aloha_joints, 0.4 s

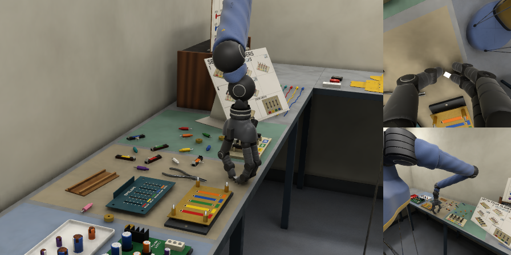R joints 74 53 -112 120 -64 -25 28, 515 -284 873, -1 1 -100, -58 81 1, 18, tips 0 -21 177, 15 20 179, -15 19 178. Torso joints 924. Base. Camera 902 998 1465, -18 -93 -32, -98 18 2
[1.285, 0.920, -1.950, 2.094, -1.109, -0.441, 0.481, 0.12, 0.000, -0.021, 0.177, 0.015, 0.020, 0.179, -0.015, 0.019, 0.178, 0.924, 0.000, 0.000, 0.000]

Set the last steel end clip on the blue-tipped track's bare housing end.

[1.285, 0.921, -1.951, 2.093, -1.107, -0.440, 0.479, 0.05, 0.000, -0.015, 0.177, 0.015, 0.014, 0.179, -0.015, 0.015, 0.179, 0.924, 0.000, 0.000, -0.001]
